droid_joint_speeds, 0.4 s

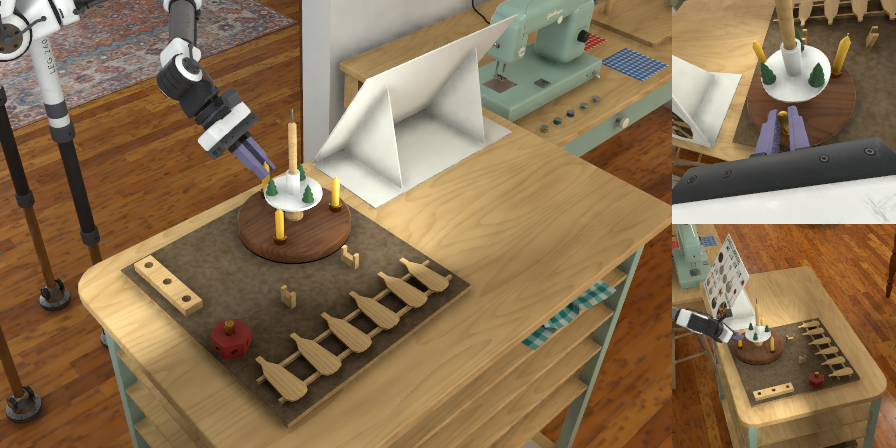R joints -72 101 97 120 133 57 -77, 816 120 100, 75 13 -65, 17 -99 -1, 13. Torso joints 650. Base. Camera 1611 -748 947, -45 62 -64, 80 60 2

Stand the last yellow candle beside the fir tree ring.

[0.00, -0.01, 0.00, -0.01, -0.01, -0.01, 0.01, 0.79, 0.000, 0.000, 0.000, 0.000]
